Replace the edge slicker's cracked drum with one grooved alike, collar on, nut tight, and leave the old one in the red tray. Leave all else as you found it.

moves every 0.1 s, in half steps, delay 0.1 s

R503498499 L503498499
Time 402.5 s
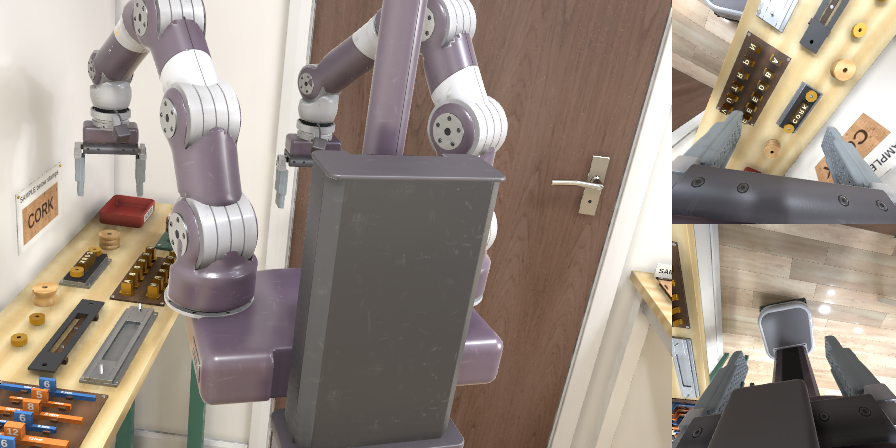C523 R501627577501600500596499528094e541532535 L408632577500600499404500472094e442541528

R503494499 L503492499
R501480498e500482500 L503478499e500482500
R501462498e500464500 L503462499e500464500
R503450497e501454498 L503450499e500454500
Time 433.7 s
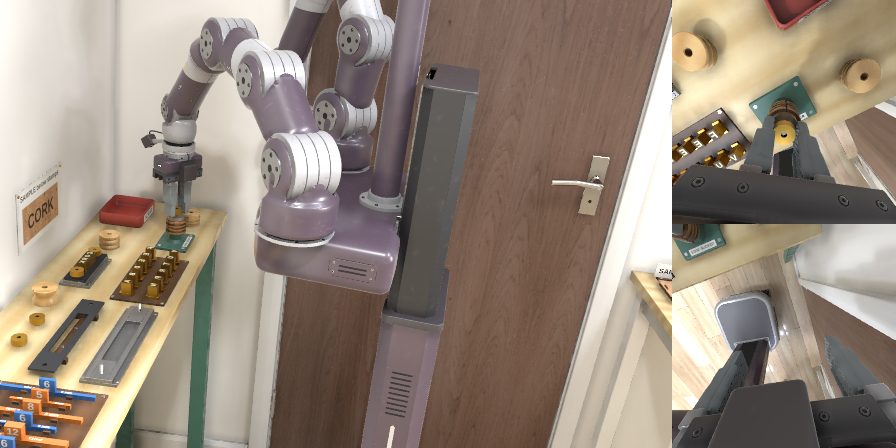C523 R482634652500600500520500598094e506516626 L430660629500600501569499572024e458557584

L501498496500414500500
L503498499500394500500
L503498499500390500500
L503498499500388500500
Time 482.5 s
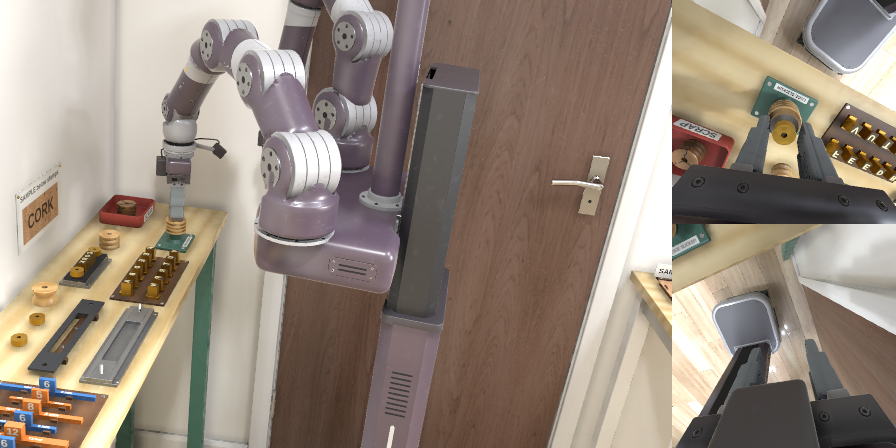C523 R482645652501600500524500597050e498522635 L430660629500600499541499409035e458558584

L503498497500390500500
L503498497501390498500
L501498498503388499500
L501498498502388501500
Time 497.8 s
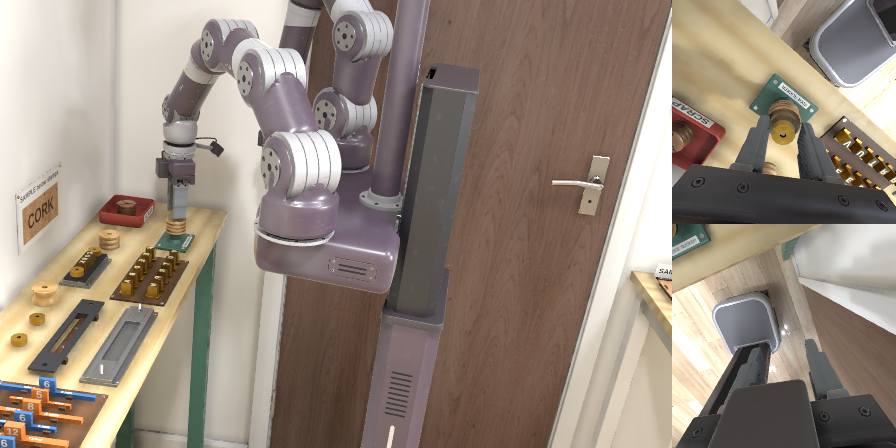C523 R482645652501600500524500597050e498522635 L430660629500600500558500419035e458558584

L501498498501398498500
L501498498500396500500
L503498499500396500500
L503498499502396501500
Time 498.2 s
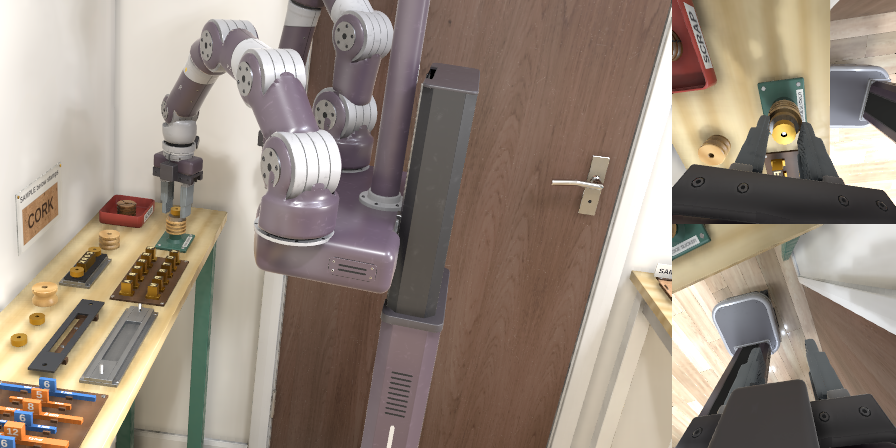C523 R482645652501600500524500597050e498522635 L430660629500600500598500482035e458558584

L501498496502404501500
L501498496500440500500
L501498498500478500500
hold
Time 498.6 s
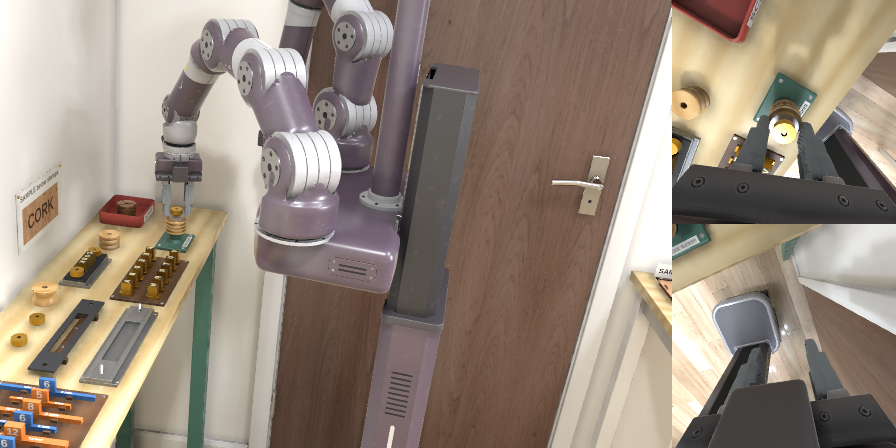C523 R482645652501600500524500597050e498522635 L430660629500600500596500528035e458558584

hold
L503498499500500500465
hold
hold
hold
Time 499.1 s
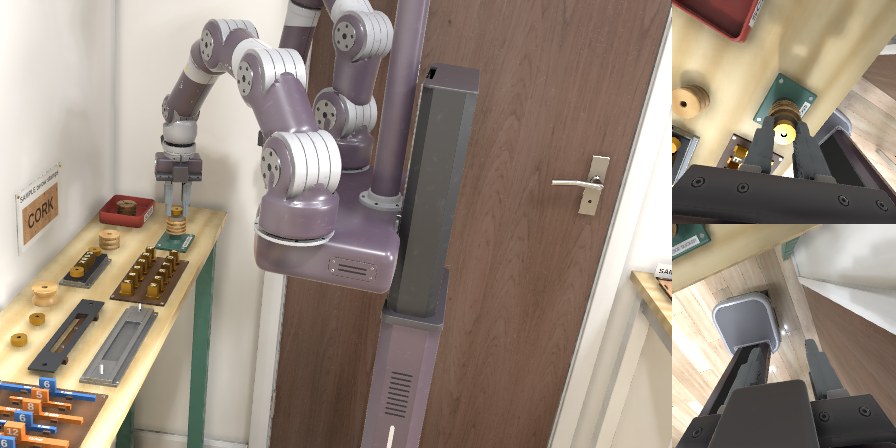C523 R482645652501600500524500597050e498522635 L430660629500600500596500529025e458558584

L501498496500508500500
L501498496500546500500
L501498498500588500500
L501498498500608500500
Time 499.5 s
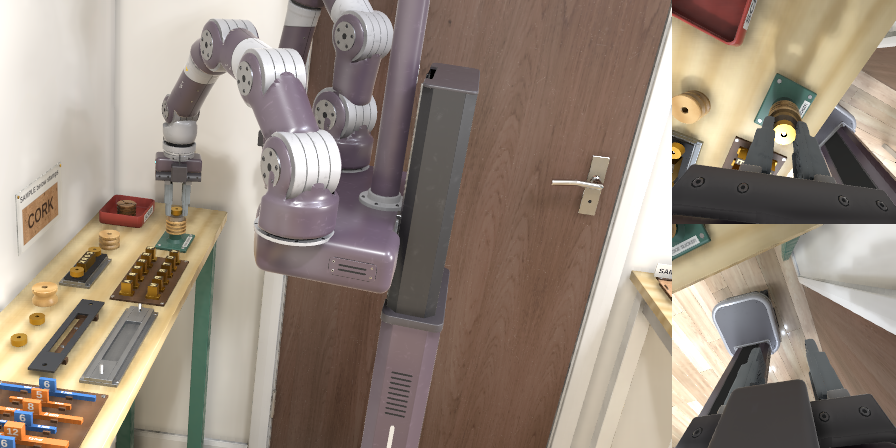C523 R482645652501600500524500597050e498522635 L430660629500600500600500505024e458558584

L501498498499608502500
L501498498499608502500
L501498498500610500500
L501498498500610500500
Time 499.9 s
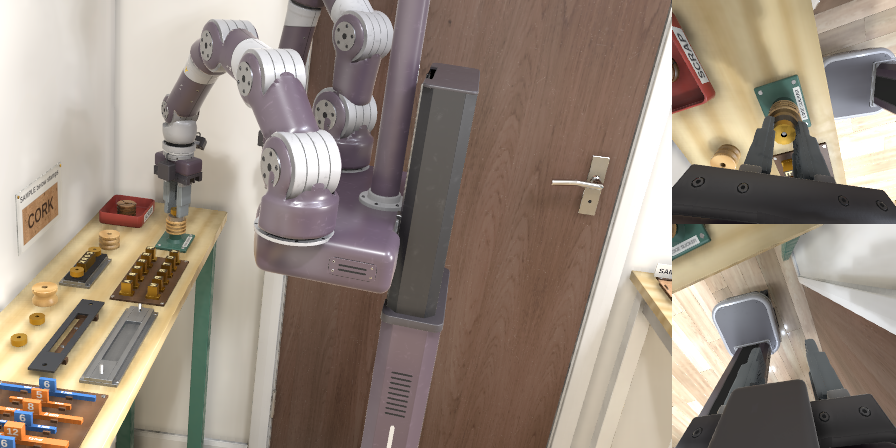C523 R482645652501600500524500597050e498522635 L430660629500600500572500431024e458558584

L501498498500610500500
L500498500500612500500
L500498500500612500500
L500498500502610501500
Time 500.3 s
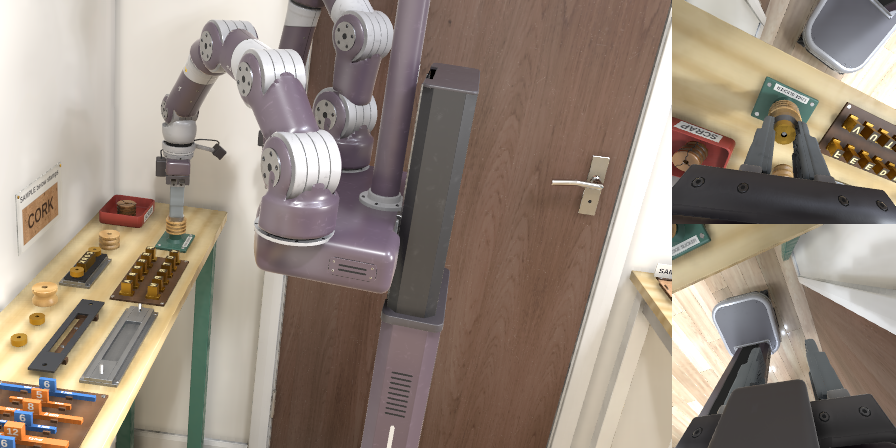C523 R482645652500600500524500597050e498522635 L430660629501600500498500400024e458558584

L500498500501610503500
L500498500501610503500
L502498501500610500500
L502498501500610500500
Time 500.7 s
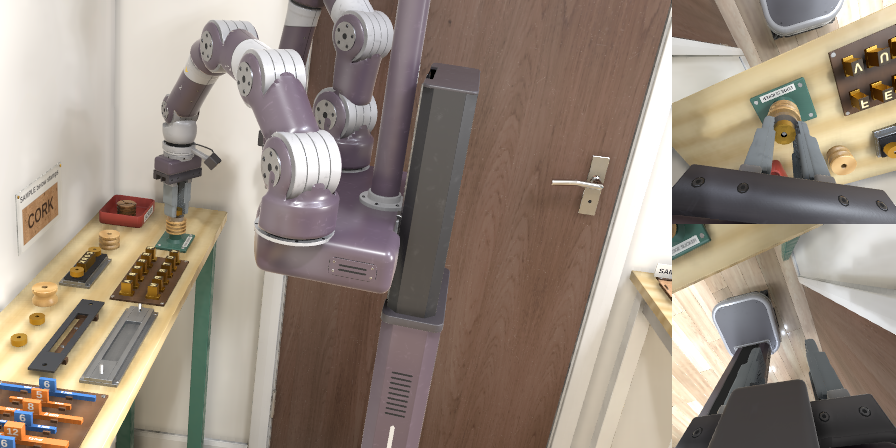C523 R482645652500600500524500597050e498522635 L430660629500600500426500433024e458558584

L502498501499610502500
L502498501501610503500
L503498499502610501500
L503498499500612500500
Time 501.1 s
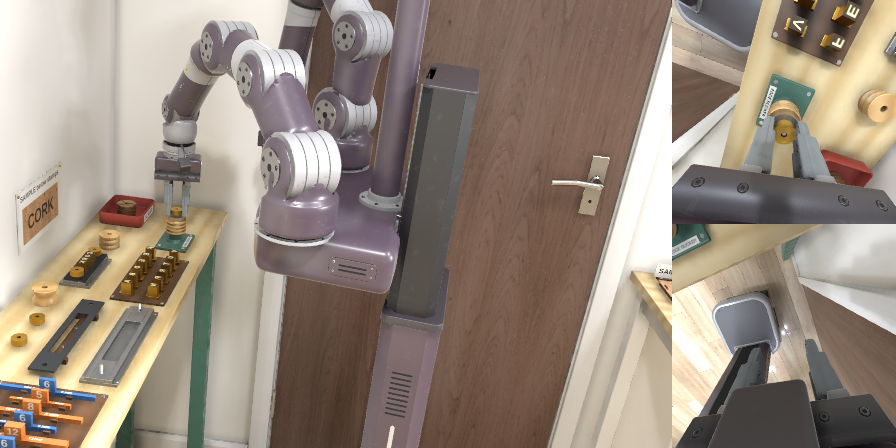C523 R482645652501600500524500597050e498522635 L430660629500600500400500509024e458558584

L503498499499612502500
L503498499499610502500
L503498499500610500500
L501498496500610500500
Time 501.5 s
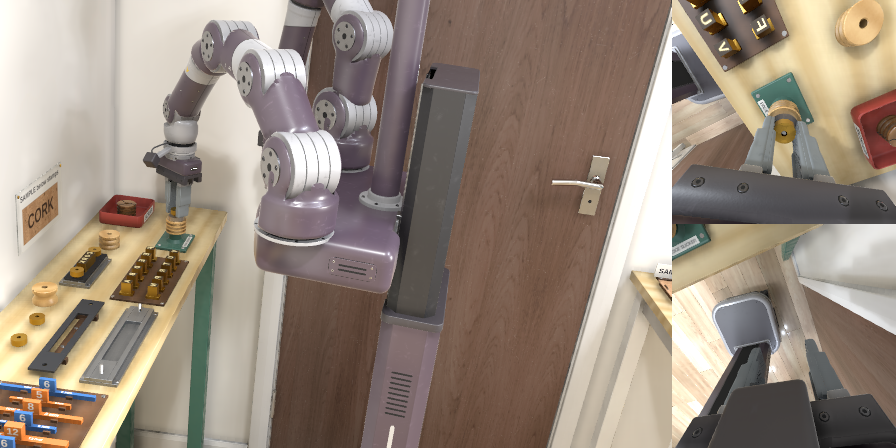C523 R482645652500600500524500597050e498522635 L430660629500600499439500579023e459558584

L501498498500610500500
L501498498500610500500
L501498498500612500500
L501498498500610500500
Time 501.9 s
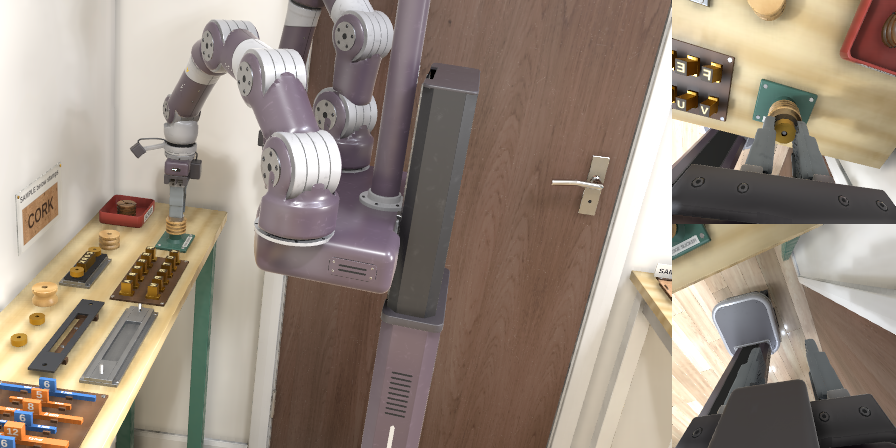C523 R482645652500600500524500597050e498522635 L431660629500600500517500599023e458558584

L501498498500602500500
L501498498500564500500
L500498500502524501500
hold
